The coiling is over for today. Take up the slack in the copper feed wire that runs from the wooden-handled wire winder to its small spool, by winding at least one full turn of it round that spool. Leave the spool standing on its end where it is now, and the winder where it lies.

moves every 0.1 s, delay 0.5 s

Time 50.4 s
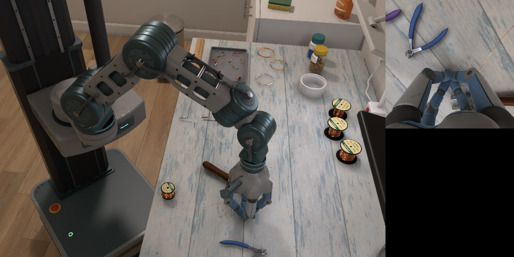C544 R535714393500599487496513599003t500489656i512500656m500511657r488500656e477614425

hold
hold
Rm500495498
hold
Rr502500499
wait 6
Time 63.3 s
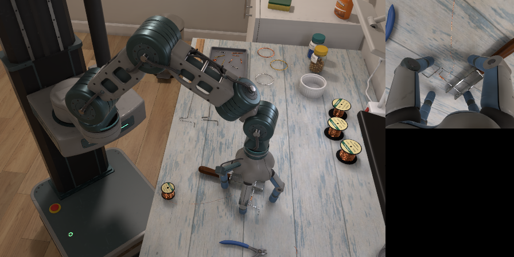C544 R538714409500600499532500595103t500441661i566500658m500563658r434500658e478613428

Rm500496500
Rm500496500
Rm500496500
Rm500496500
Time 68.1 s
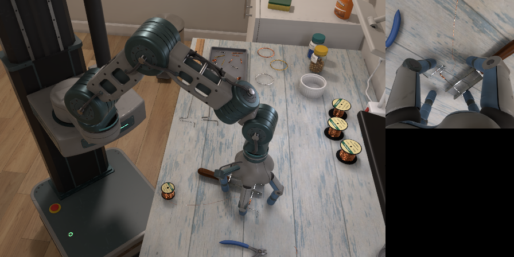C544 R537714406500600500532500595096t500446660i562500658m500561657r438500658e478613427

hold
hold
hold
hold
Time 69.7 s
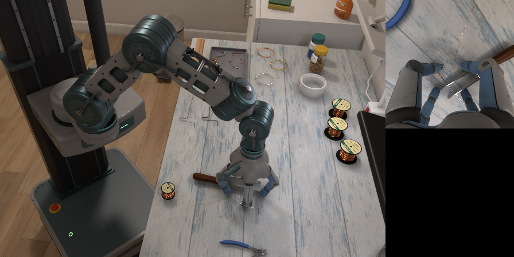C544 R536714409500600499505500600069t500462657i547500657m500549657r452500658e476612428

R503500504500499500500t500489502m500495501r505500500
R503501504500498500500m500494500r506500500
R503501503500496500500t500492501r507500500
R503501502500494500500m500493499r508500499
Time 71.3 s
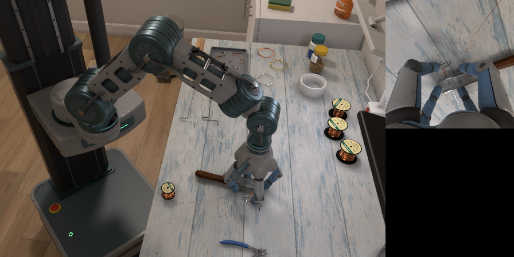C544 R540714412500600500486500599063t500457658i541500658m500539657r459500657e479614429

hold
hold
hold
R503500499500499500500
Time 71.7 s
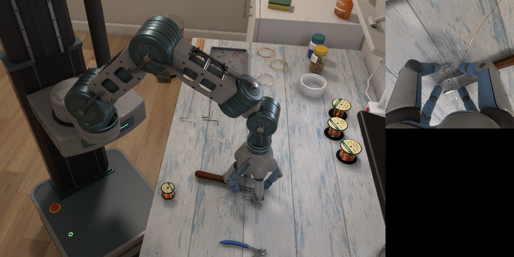C544 R540714413500600500486500599063t500459657i541500658m500541657r459500657e479614429

R506500498500498500500t500499500
R508500498500498500500t500499500
R507500498500498500500
hold
hold
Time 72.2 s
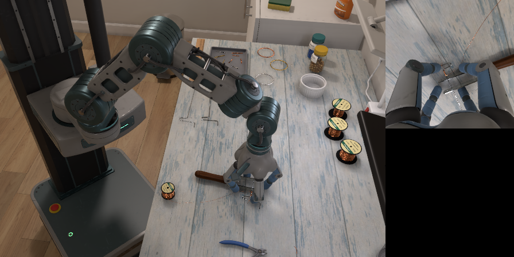C544 R540714413500600500486500599063t500459657i541500658m500542658r459500657e479614429

R501500500
Rm500499499
hold
hold
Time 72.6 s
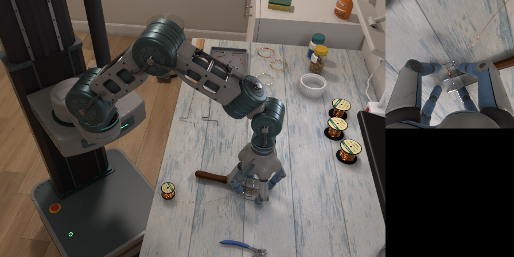C544 R543714412500600500483500599064t500459657i541500658m500542658r459500657e481615429

hold
hold
hold
Rt500496500i503500499m500503500r497500500
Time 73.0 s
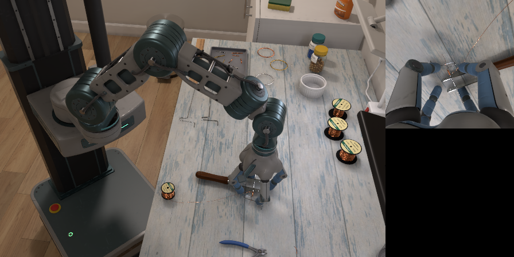C544 R543714412500600500483500599064t500459657i541500658m500542658r459500657e481616429

hold
Rt500496500i503500500
Rt500499500m500501500
R500496500
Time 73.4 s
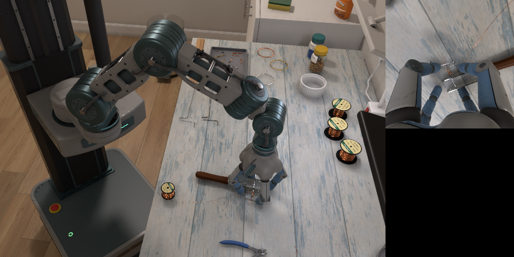C544 R543714412500600500483500599064t500459657i541500658m500542657r459500657e481616429

R500489500t500501500
R498482500
R496476500500499500500
R490474500500497500500
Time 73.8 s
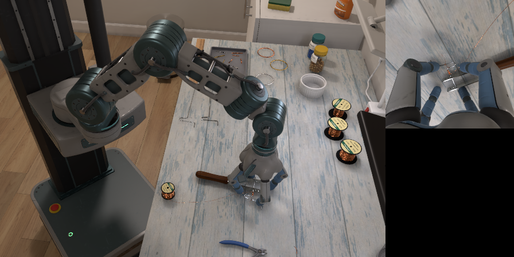C544 R543714412500600500483500599070t500455657i544500657m500544657r456500657e481616429

R481474499500494500500
R468478498500491500500
R456483497500488500500
R446489496501485501500
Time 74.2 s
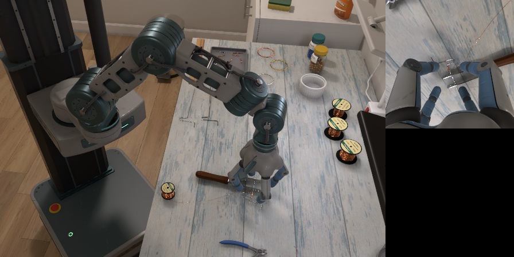C544 R543710412500600500483500599070t500455657i545500658m500544657r456500657e480614429

R441494496501483501500
R440499496500483501500
R440503497500483501500
R444506497501484501500
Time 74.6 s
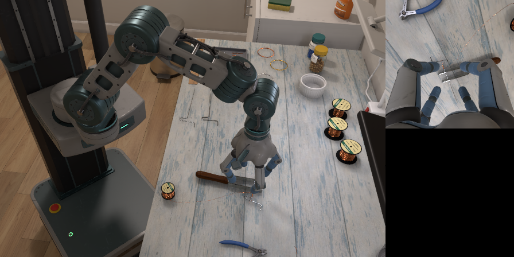C544 R535700411501600499475501597070t500456657i545500658m500544657r456500657e470607430

R449508497501485501500
R458510497500488501500
R468510498500491501500
R479508499500494501500
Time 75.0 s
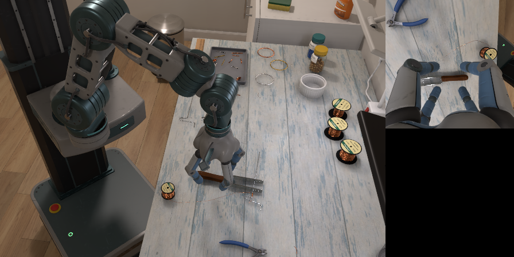C544 R511697409501600499453501588070t500456657i545500658m500544657r456500657e449599429

R489505499
R496502500500499500500
R499501500
hold
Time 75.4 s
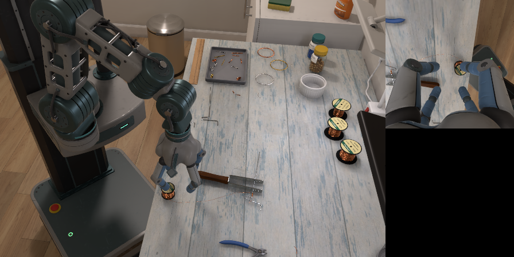C544 R489700408501600500435501576070t500456657i545500658m500544657r456500657e432596430

hold
hold
R500505499500495500500t500510500i495500500m500490500r505500500
R500511499500490500500
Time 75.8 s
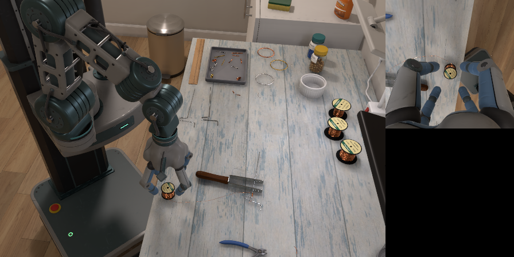C544 R483703407500600500431500572069t500456657i545500658m500544657r456500657e428596430

R500514500500490500500t500505500i495500500m500495500
R500514500500492500500t500503500i495500500m500497500r505500500
R499512500500495500500t500501500i495500500m500498500r505500500
R499509500t500501500i499500500m500499500r501500500
R500505500t500504499i495500499m500494499r505500499
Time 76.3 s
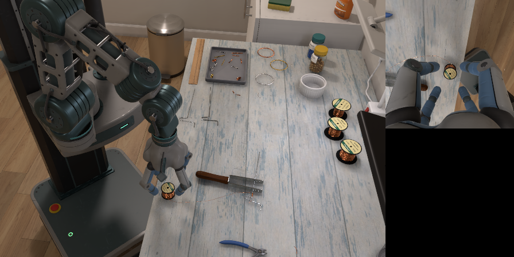C544 R483703407500600500428501570066t500458657i544500658m500543657r457500657e429596429

Rt500501500i499500500m500500501r500500501
Rt500503499i495500499m500496499r505500499
Rt500498500i500500501m500502500r500500501
Rt500504500i496500500m500495500r505500500
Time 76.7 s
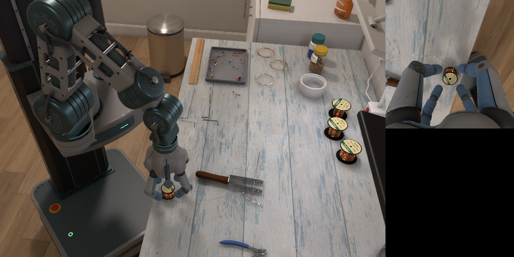C544 R483709407500600500421500561051t500465657i537500658m500536657r463500657e432597428

Rt500503501i496500501m500496501
Ri495500500r505500500
Rt500504500i495500500m500495500r505500500
Rt500505500i494500500m500494500r505500500
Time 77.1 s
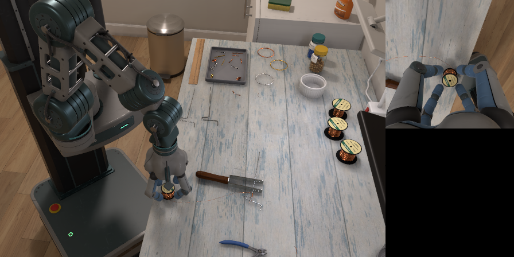C544 R483710407500600500420500561046t500467657i533500657m500532657r467500657e433597427

Rt500505500i495500500m500494500r505500500
Rt500499500i495500500m500500499r500500499
Rt500503498i496500498m500494497r505500498
Rt500505497i492500496m500490495r509500496
Rt500504499i495500498m500493498r507500498
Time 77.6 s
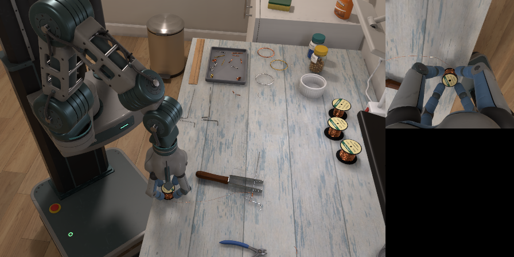C544 R483710407500600500420500561039t500471657i529500658m500529658r471500658e433597427

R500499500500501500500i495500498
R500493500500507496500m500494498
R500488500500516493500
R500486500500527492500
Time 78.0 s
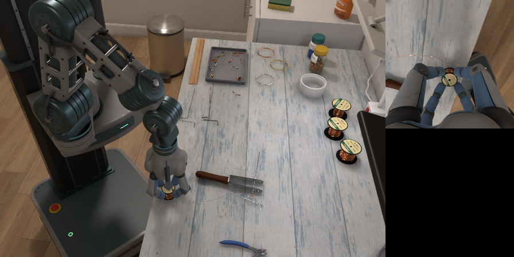C544 R483710407500600500420500561035t500473657i526500658m500527658r472500658e433597427

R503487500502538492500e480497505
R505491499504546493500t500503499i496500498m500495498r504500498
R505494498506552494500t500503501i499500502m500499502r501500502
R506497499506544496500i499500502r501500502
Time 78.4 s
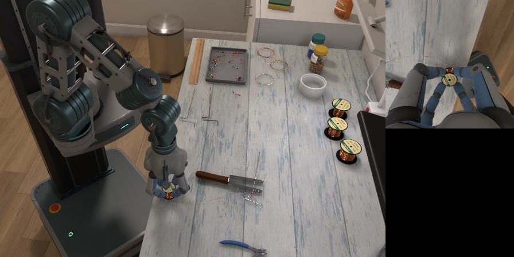C544 R483709407504600500425503566034t500473657i526500658m500526658r473500658e432597428

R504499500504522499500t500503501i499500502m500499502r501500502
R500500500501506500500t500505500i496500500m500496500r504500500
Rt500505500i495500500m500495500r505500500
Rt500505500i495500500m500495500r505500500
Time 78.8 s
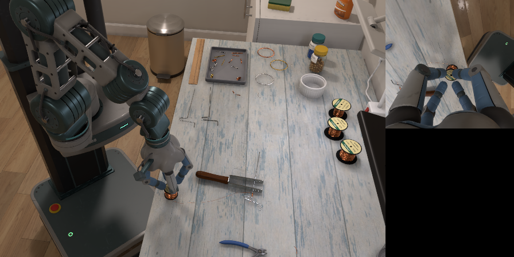C544 R485704406514599497475506597023t500478656i520500655m500520655r479500655e424595430

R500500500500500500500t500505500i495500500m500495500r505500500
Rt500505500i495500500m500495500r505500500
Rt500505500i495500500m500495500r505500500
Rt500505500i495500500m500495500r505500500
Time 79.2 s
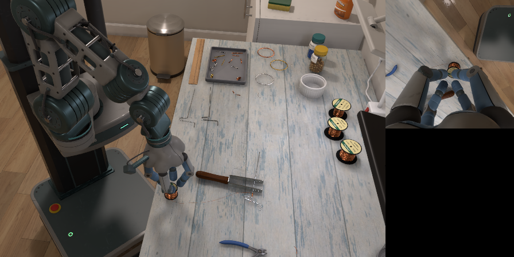C544 R486704406515599497506502600016t500482657i518500657m500518657r481500657e424595431

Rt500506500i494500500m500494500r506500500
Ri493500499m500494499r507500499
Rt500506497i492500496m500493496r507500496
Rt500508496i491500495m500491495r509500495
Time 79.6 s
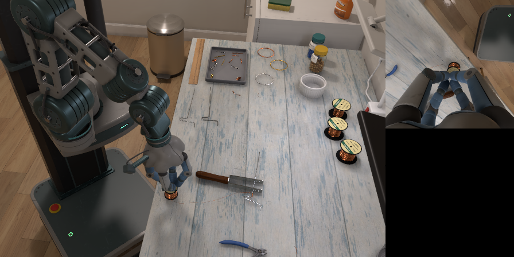C544 R486704406516599497506502600005t500488658i513500658m500512658r487500658e423595431

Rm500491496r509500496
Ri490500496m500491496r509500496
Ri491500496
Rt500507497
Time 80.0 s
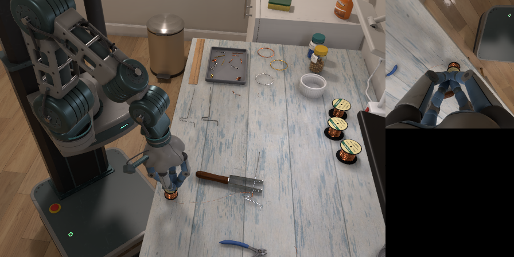C544 R486704406515599497506502600001t500490659i511500659m500511659r489500659e423595431

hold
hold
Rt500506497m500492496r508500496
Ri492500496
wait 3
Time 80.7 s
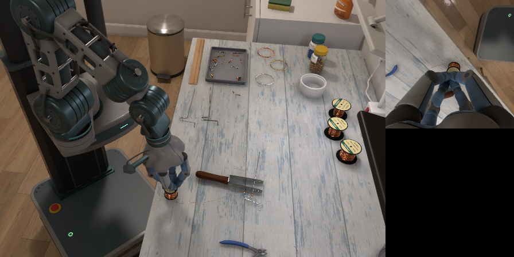C544 R486704406515599497506502600001t500490659i511500659m500510659r489500659e423595431

hold
Rt500505497
Ri493500496r507500496
hold
R500500500500499500500t500504497i494500496m500493496r506500496
R500500500499494501500t500494499i504500498m500504498r496500498
R500500500499488502500t500481500i520500500m500520500r480500500
R499500501498479504500t500472500i526500500m500528500r474500500
R499500501497471505500t500481499i525500500m500526500r475500500
R499500501497465506500t500486499i515500499m500515499r485500499
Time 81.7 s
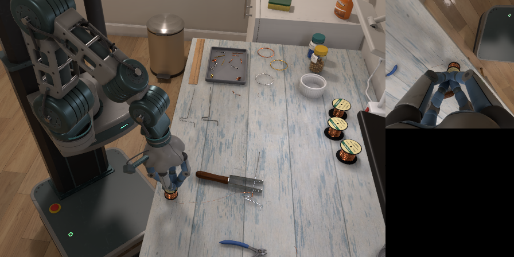C544 R486704406515599497506502600001t500490659i511500659m500510659r488500659e423595431

R499500500498463507500
R499500500499464507500i502500499r498500499
R500500501500469505500t500499500
R500500501500477503500
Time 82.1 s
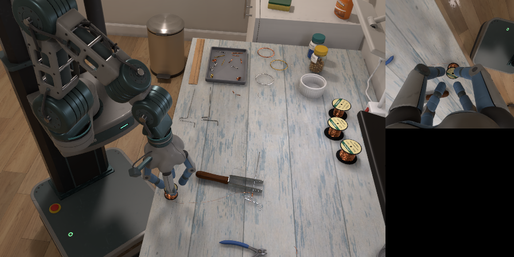C544 R486704407512599498482504598043t500468659i530500659m500530659r469500659e424595430

R499500500500485502500
R500500500500492502500t500501500r501500500
R500500500500497501500i499500500m500499500
hold
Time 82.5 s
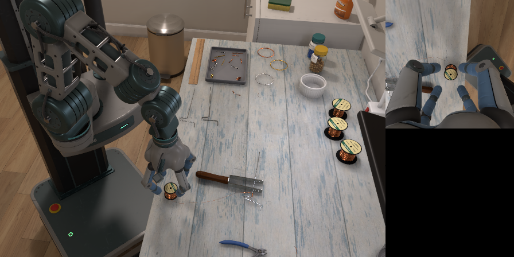C544 R485704407503600500435502576061t500459658i540500658m500540658r459500657e428596429

hold
R500505500t500505500i495500500m500495500r504500500
R500510500
R500513500r504500500
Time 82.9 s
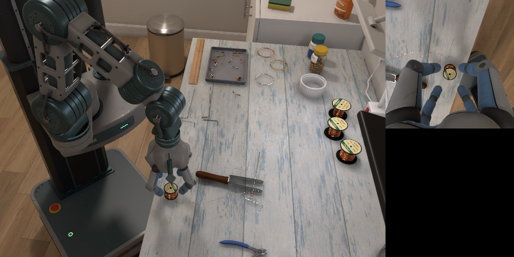C544 R485704407500600500421500561061t500460658i540500657m500540658r460500657e430596428

R500513500t500503499i496500499m500495498r504500499
R500511500t500501500i499500500m500499500r502500500
R500508500
R500504500
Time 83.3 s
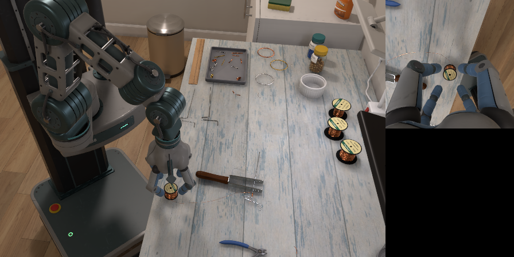C544 R485705407500600500421500561055t500463658i538500657m500537658r462500657e431596428

hold
R500500500
hold
Rt500505500i496500500m500495500r504500500
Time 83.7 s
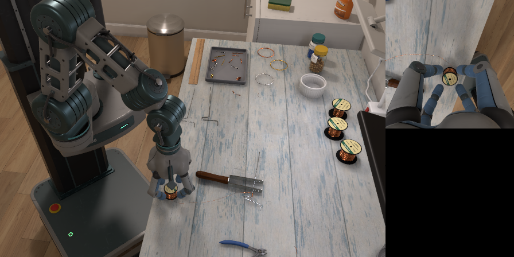C544 R485710407500600500421500561048t500466657i534500657m500534657r466500657e434597427

hold
Rt500506500i495500500m500494500r504500500
Rt500506500i495500500m500495500r504500500
Rt500506500i496500500m500495500r504500500
Rt500506500i495500501m500494500r504500501
Rt500500499i495500500m500499499r504500500
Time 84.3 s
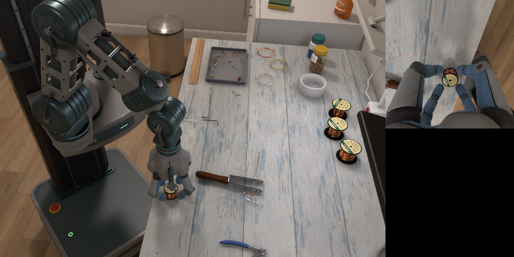C544 R485711407500600500421500561045t500468658i533500657m500532658r467500657e435598426

Rt500503499i499500500m500497499r501500500
Rt500506497i495500497m500492496r505500497
Rt500508497i493500496m500489496r507500496
R500500500500501500500r507500497
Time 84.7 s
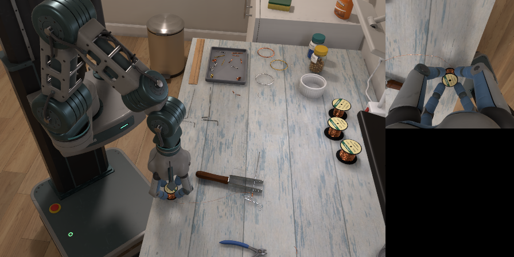C544 R485711407500600500421500561034t500474658i527500658m500528658r472500657e435598426

R500496500500507498500i493500497
R500492500500515497500t500506498
R500488500500527494500
R501486500501538492500
R501487499503547491500
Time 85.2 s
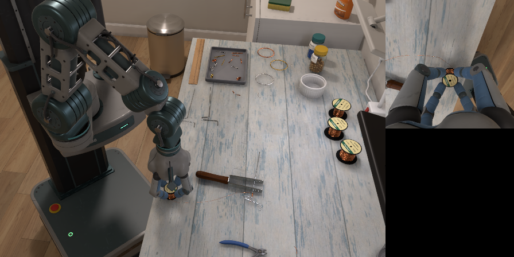C544 R485711407500600500421500561033t500475657i526500657m500527658r473500657e435598426

R503490499504552492500
R505495499506554494500
R506498499508554497500
R507500499509554498500
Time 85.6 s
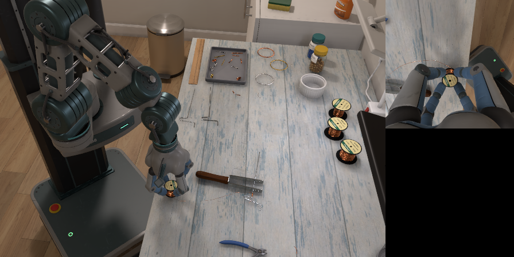C544 R485707407507600499443504582033t500475658i526500657m500527658r473500657e431596428

R508500499509554499500
R507500499508554499500
R507500498508554500500
R507500499508554500500
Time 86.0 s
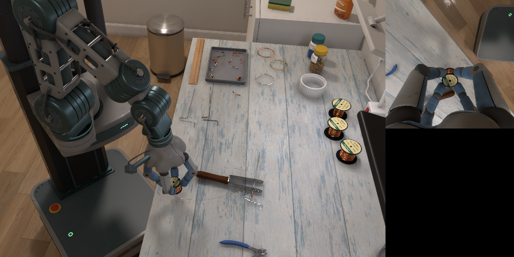C544 R487704407516599497516500599033t500475658i526500657m500527658r473500657e424595431

R508500499508555499500
R508501499508555499500
R508501498508554500500
R508501498507554500500
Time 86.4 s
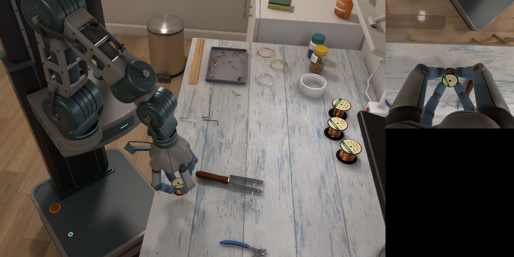C544 R490704406515599497587489548033t500475658i526500657m500527658r473500657e430595432

R507500498507555500500
R507500499507555500500
R508501499507554500500
R508502499506554501500
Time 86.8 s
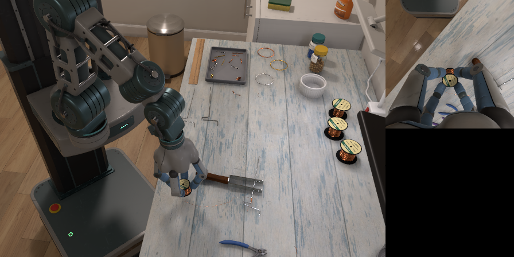C544 R493705406513599498597487478033t500475658i526500657m500527658r473500657e434595434

R508502498505555502500
R508502498505555502500
R508503499505555502500
R508503498504555502500e515502500
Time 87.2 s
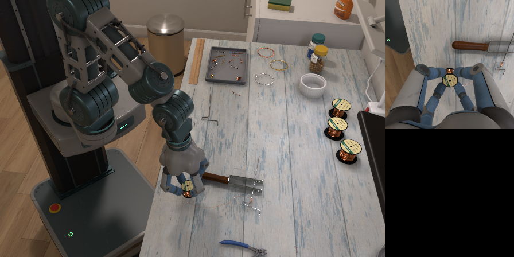C544 R497705405511599498551493414033t500475658i526500657m500527658r473500657e440595435

R508503499503555502500
R508503498502555502500
R508504499502555502500
R507505499502555501500
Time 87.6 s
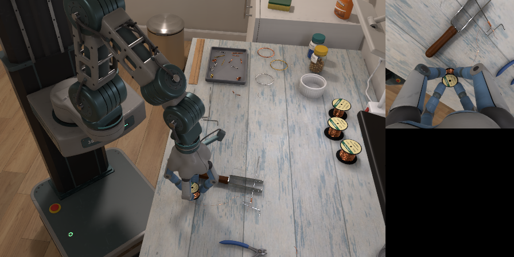C544 R500706404507600499472501404033t500475658i526500657m500527658r473500657e448596437

R507505498501554501500
R507505499500549501500
R507504499500543501500
R504503499500533501500
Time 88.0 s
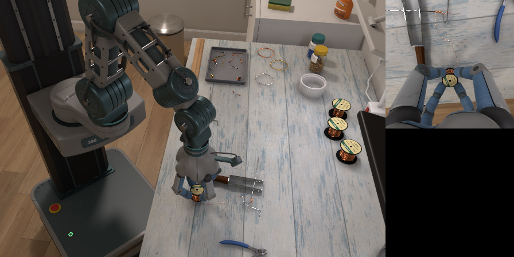C544 R504708404503600500411502455033t500475658i526500657m500527658r473500657e455597437

R502502499500522500500
R501500500500511500500
hold
hold
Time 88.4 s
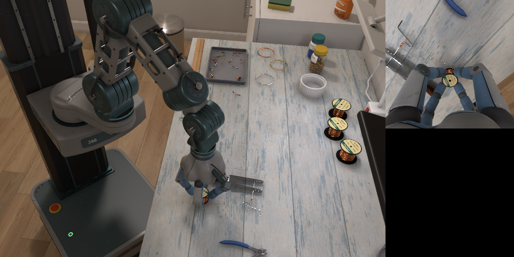C544 R507710404501600500404501528033t500475658i526500657m500527658r473500657e462599438

hold
R500500500500500500500t500503499i497500499m500495498r503500499
Rt500501500i501500500m500499500r501500500
Rt500498500i502500500m500502500r498500500
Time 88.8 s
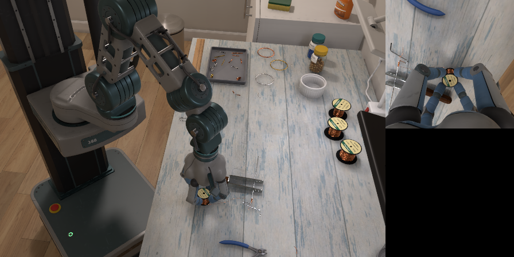C544 R508711403500600500416500554032t500475658i526500657m500527658r473500657e464600439

Rt500496500i504500500m500504500r496500500
R499500500t500488499i510500500m500510499r489500500
Rm500508499r491500500
Rt500493499i505500500r495500500
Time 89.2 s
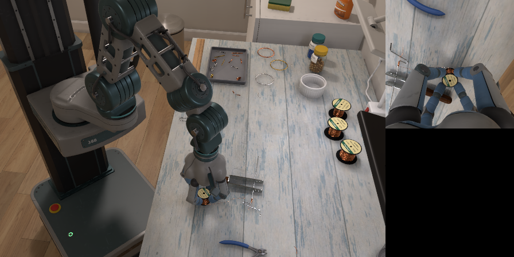C544 R508711403500600500416500554033t500475658i526500657m500527658r473500657e464600439

Rt500499500m500501500
R500498500
R500493500
R500492500
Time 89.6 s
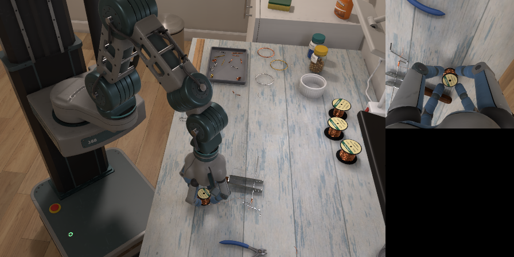C544 R507711403500600500416500554048t500467658i533500657m500534658r466500657e464600439

hold
hold
hold
R501492500501497500500t500490500i510500500m500510500r490500500
